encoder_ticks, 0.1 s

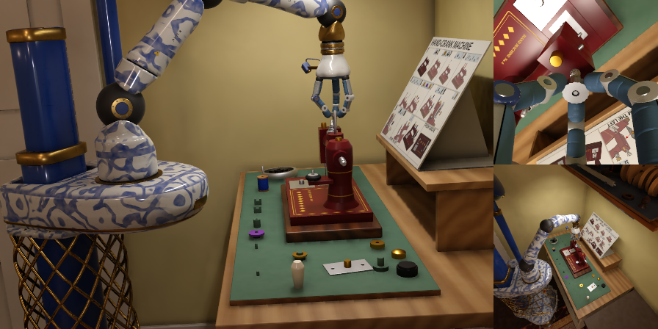R joints -39 35 3 75 -1 70 4, 460 369 247, 0 0 -100, 79 62 0, 20, tips 0 -18 145, 16 8 145, -15 9 146. Torso joints 519. Base. Camera 888 -1104 482, -41 88 -23, 91 41 -7
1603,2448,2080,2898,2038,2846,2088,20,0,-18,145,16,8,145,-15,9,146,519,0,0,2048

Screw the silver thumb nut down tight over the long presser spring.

1563,2449,2016,2895,2076,2847,2373,5,0,-9,141,4,2,139,-3,0,139,519,0,0,2048
